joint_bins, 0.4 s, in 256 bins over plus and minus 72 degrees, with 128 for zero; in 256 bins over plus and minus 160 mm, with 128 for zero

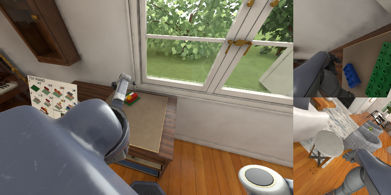R joints -13 69 42 96 -102 -115 46, 365 -417 1054, 2 -1 -100, -65 -76 -1, 96, tips 15 -12 123, 21 106 124, 4 106 125, -13 107 122, -28 104 102. L joints 66 51 -27 52 -16 -74 19, 342 752 832, -41 15 -90, -33 -94 0, 61, tips 15 5 124, 15 -98 126, 6 -44 74, -10 -40 66, -21 -39 59. Torso joints 543. Base. Head 48 43. Camera 89 64 1409, 49 55 -68, 75 -67 0

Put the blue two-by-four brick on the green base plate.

128 128 128 128 128 128 128 255 128 128 128 128 128 128 128 128 128 128 128 128 128 128 128 127 126 128 124 127 132 131 161 128 128 128 128 128 128 128 128 128 128 128 128 128 128 128 128 128 128 128 128 128
